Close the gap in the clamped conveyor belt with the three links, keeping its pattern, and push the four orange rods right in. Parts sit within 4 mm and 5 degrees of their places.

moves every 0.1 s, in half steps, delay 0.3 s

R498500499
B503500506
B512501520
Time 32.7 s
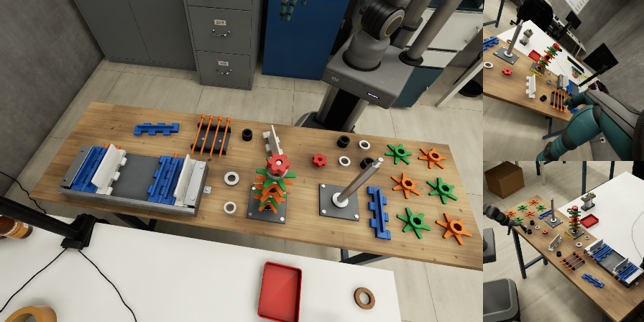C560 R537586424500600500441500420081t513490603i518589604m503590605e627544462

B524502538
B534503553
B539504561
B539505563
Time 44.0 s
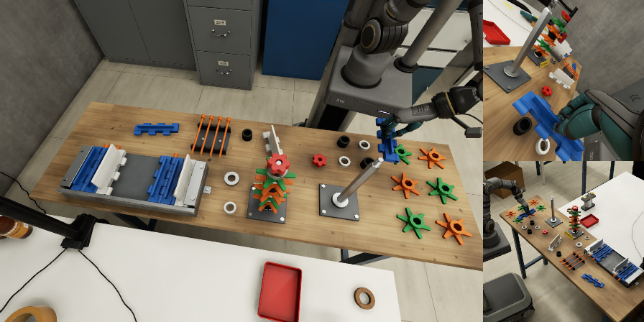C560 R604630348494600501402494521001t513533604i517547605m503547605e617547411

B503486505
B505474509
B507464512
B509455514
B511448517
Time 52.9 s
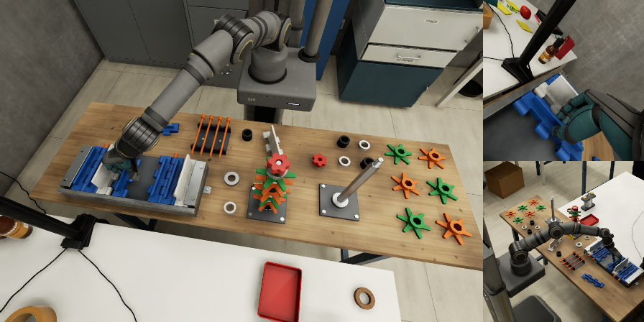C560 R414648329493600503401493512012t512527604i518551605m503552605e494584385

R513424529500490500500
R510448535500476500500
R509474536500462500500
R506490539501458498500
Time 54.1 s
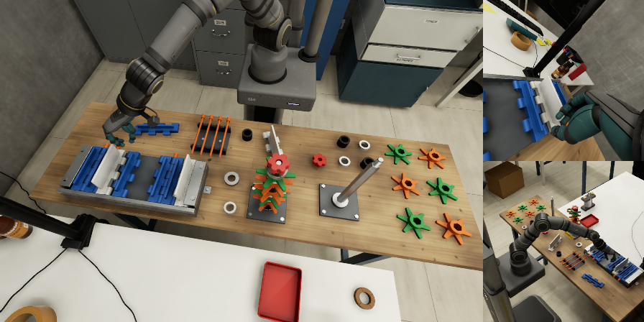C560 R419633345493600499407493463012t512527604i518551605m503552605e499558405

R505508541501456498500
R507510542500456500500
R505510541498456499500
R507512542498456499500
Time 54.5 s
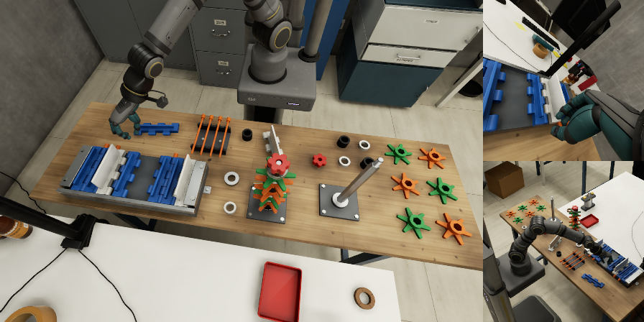C560 R420634353494600498420494440012t512527604i518551605m503552605e496554416

R505512541498456499500
R505512541498456499500
R505512541500456500500
R506514539500456500500
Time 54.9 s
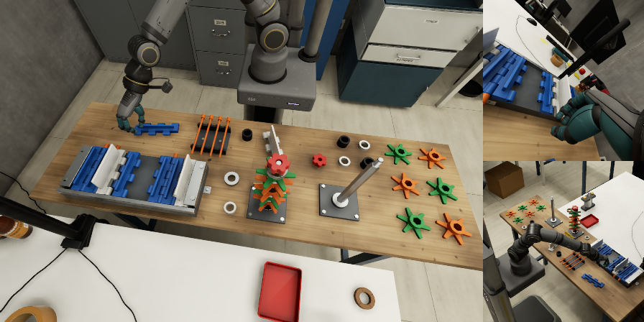C560 R422636360495600496439494421012t512527604i518551605m503552605e489554430

R506514539498456499500e461544572
R506516539498456499500e463548566
R505514541498458499500e470548558
R505514538500458500500
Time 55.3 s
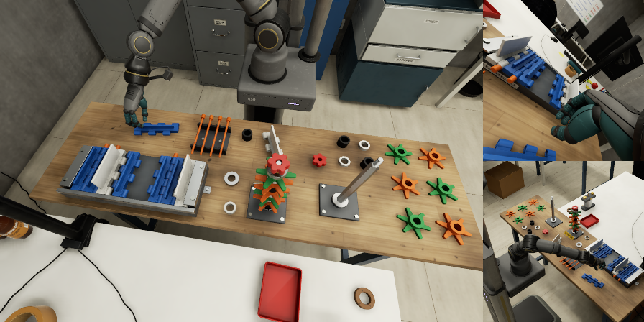C560 R423639367497600494463494407012t512527604i518551605m503552605e482559444

R504512532500464500500
R504510524501472498500
R504508514501482498500
hold
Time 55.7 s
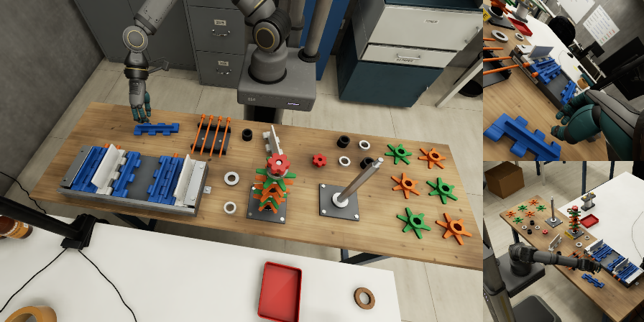C560 R424641375499600493488493401012t512527604i518551605m503552605e477567455

R502500501
hold
hold
R501520498t500499500i500501500m500501500
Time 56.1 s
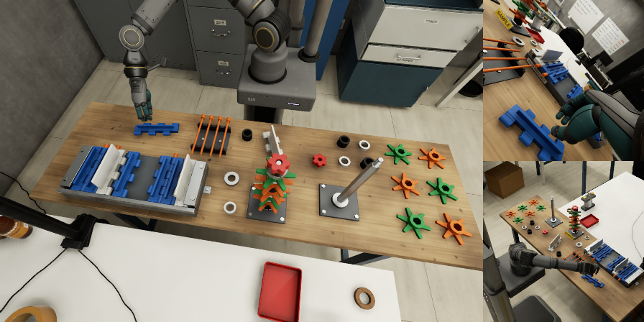C560 R425642377500600493499493400012t512527604i518551605m503552605e475571458

R503540497
R503556497
R503556497
R501550498
R501540498
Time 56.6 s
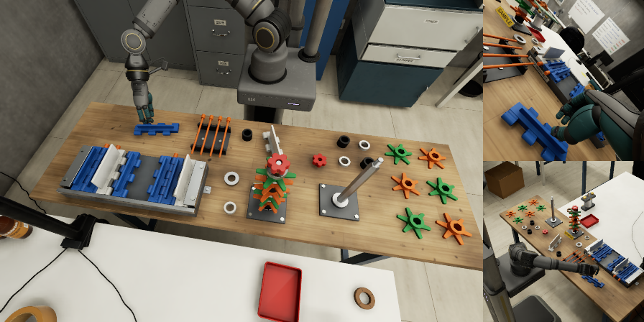C560 R425647377500600493499493400014t512526604i518552605m503553605e474572458

R501524498
hold
R500502500
hold
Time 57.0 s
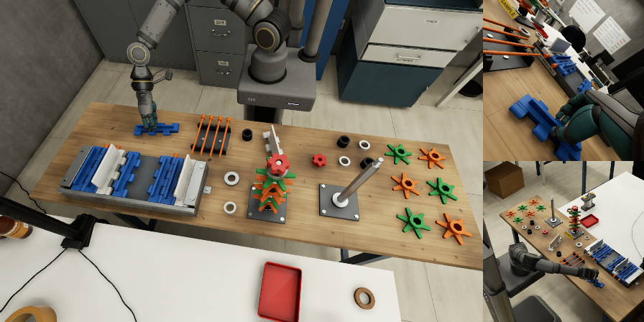C560 R425655377500600493499493400014t512526604i518552605m503553605e471576458

hold
Rt501509500i500493500m500494500
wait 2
Rt501505499
Rt501507497i499496499m500498499
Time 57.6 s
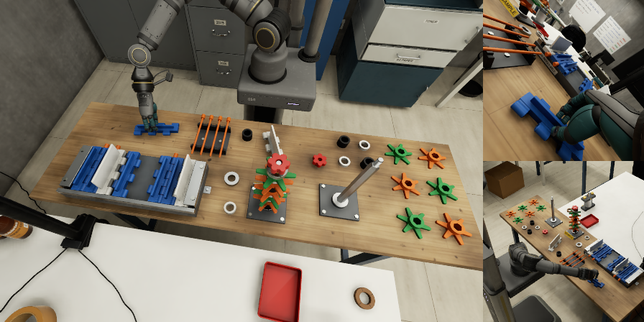C560 R425656377500600493499493400012t512527605i518551605m503552606e471577458

Rt501509496i498494499m501497499
Rt501511495i498492498m501495498
Rt501512495i499491498m501494498
Rt501514494i500490496m500494497
Rt501515494i501491496
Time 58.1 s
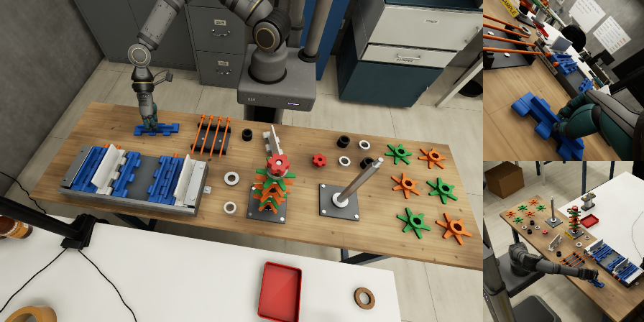C560 R425656377500600493499493400002t513533604i518547606m503548606e471577458

hold
hold
R500474497
R500446497
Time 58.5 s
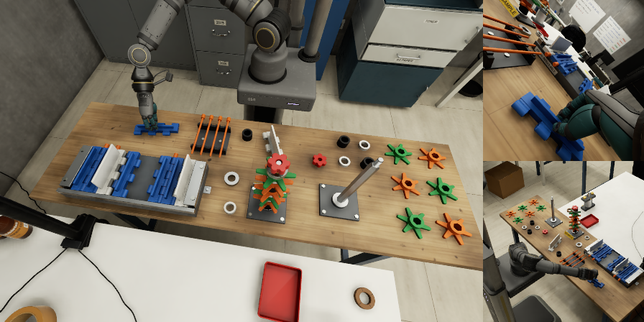C560 R425656377500600493499493400001t513533604i517546606m504546605e471577458

R501412498
R501396498
R501402498498500499500
R500422500
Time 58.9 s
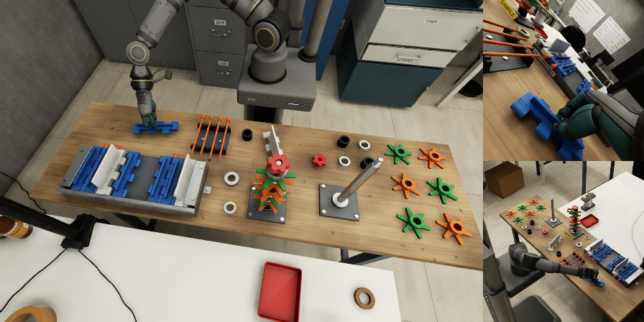C560 R425652377500600493499493400001t513533604i519546606m504547605e472575458

R501456498
hold
R500496497
hold
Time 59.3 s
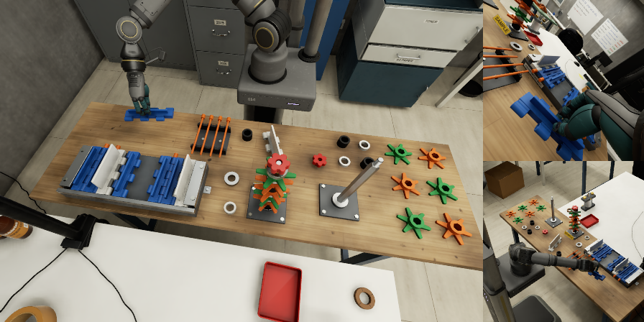C560 R425635377500600493499493400001t513533604i519546606m504547605e477568457

hold
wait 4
R498498490500510500500
R497496482500518500500
R497492469502530501500
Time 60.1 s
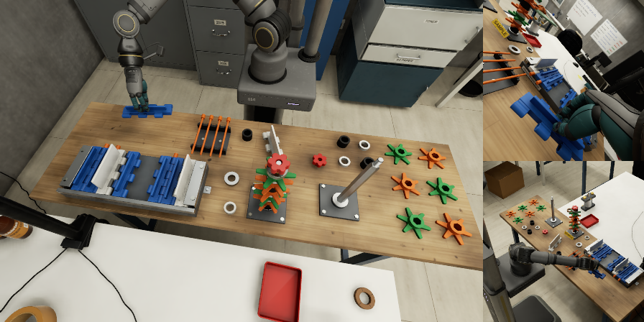C560 R425633377500600492499492400001t513533604i519546606m504547605e478567457

R496488461502538501500
R497488456499544502500
R496490455499546502500
R499494455499546502500
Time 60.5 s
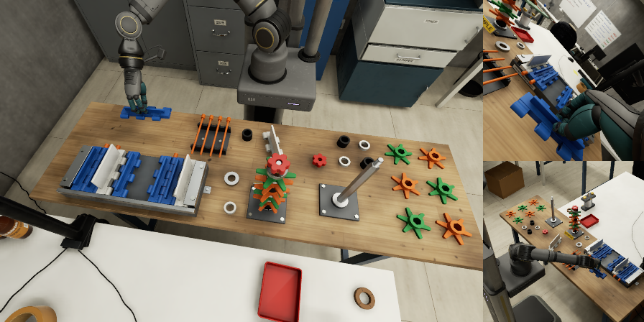C560 R425632374499600493486493401001t513533604i519546606m504547605e479565455

R500494453500546500500
R502496454500546500500
R502496454500546500500
R502498454500546503500
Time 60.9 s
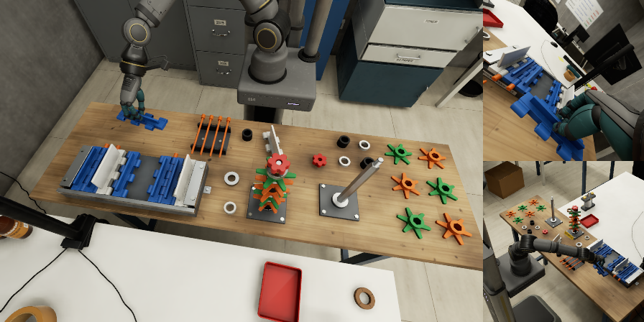C560 R424631366497600493459493409001t513533604i519546606m504547605e484558446

R503498453500546503500
R503496453500546503500
R503496453499546502500
R501496452499546502500
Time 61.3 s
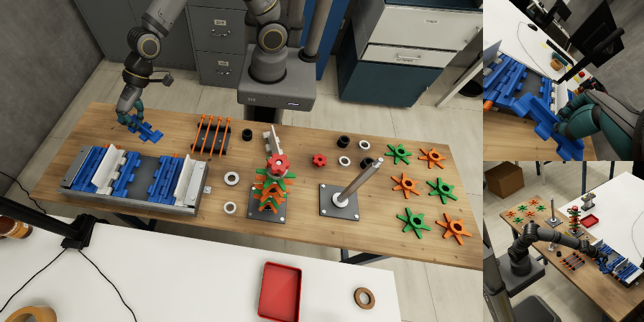C560 R424631358495600495435493424001t513533604i519546606m504547605e491553433

R501498452499546502500
R503498453500546500500
R503498453500546503500
R503498453500546503500
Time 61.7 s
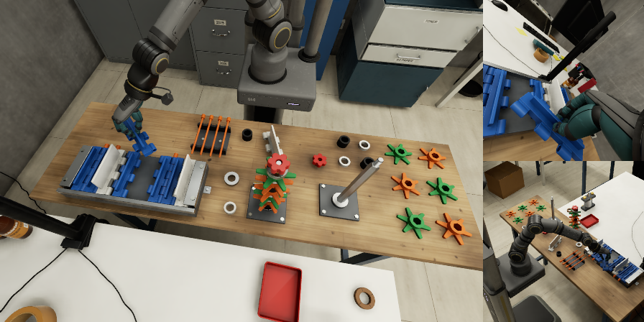C560 R424630349493600495417492445001t513533604i519546606m504547605e498552418

R503500453500546503500
R502500454500546500500e499536445
R502500454500546500500
R502502457499546502500
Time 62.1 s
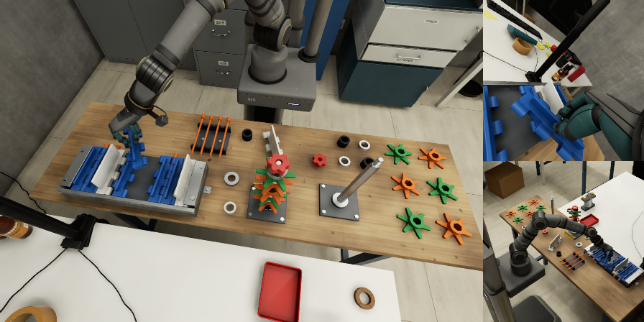C560 R424630341491600498405491471001t513533604i519546606m504547605e503556406

R503508459499544502500
R502518463499538502500
R501530467500530500500
R499546479500520500500
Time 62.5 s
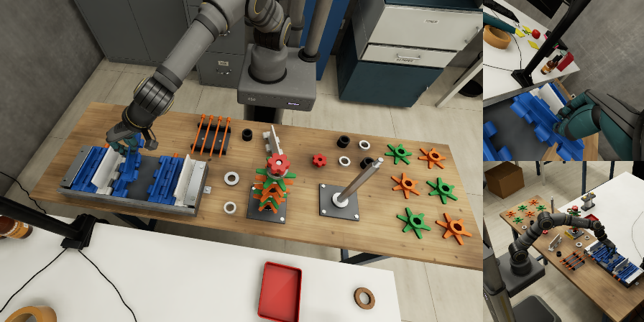C560 R424630333491600500400491499001t513533604i519546606m504547605e502563396

R500552487
R501540496
hold
hold
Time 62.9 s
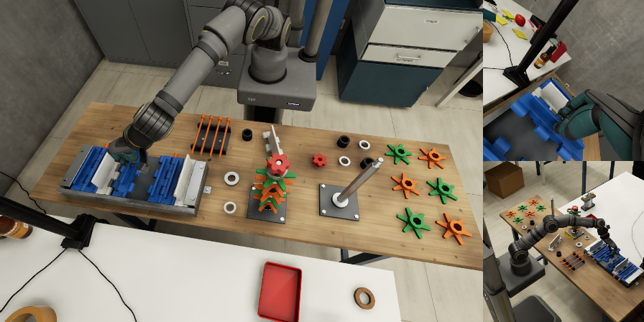C560 R424636328491600502402491517001t513533604i519546606m504547605e500573388

hold
hold
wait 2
R499498502
hold
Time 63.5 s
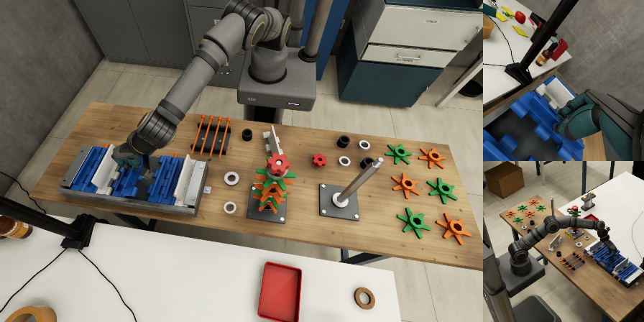C560 R425640328491600502402491517001t513533604i519546606m504547605e500576386

hold
R499514502
R499528502
R499536502
R500530500
R498524499
R496520502
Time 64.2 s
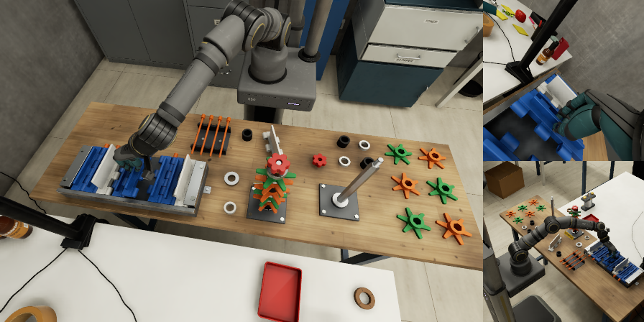C560 R424643328491600502402491517001t513533604i519546606m504547605e500576386

R490512502
R487504503
R485500503
R486500501
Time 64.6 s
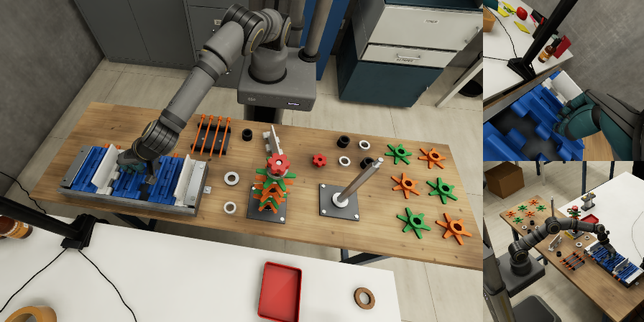C560 R424648328491600502402491517001t513533604i519546606m504547605e500579385

R489500501
hold
hold
hold
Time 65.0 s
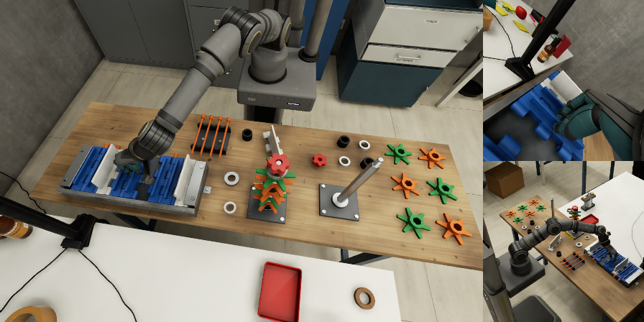C560 R421648328491600502402491517001t513533604i519546606m504547605e498580385

Rt499502500i499500500m499500500
Rt500501500m499500500
Rt500500499i500501500m501500500
Rt500500499m501501500
Rt500499500i501501500m501502500
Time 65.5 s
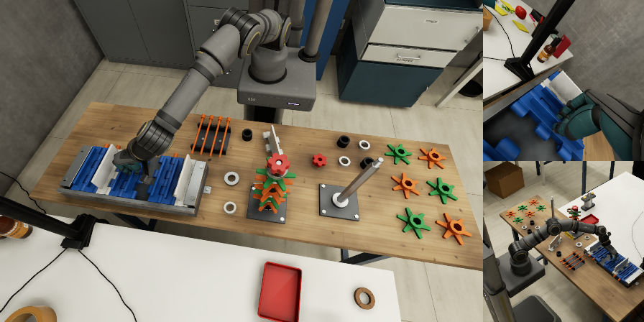C560 R421648328491600502402491517003t513532604i518547606m503547605e498580385

R500494500t500498500i500502500m500503500
R502476501t500496500i500504500m500504500
R506454502
R514428512500498500500i500504500
R525414520
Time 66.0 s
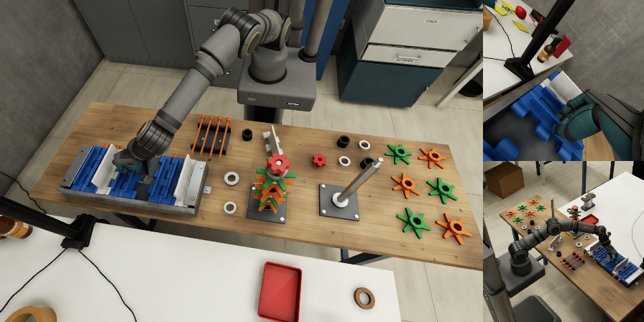C560 R421648328491600502402491517006t513530604i519548606m504549606e498580385

R554432535500494500500
R585462542500492500500i499500499
R609488547501490498500
R617498548501490498500
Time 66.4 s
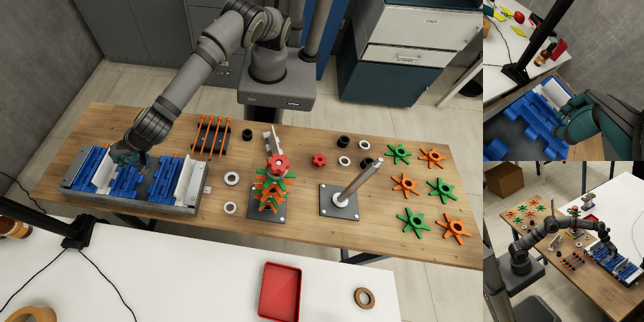C560 R423637330491600501402491516013t513527604i519553606m504552606e500573388

R618502546501490498500e553440565
R616502545501490498500
R617504540501490498500
R618506536501490498500
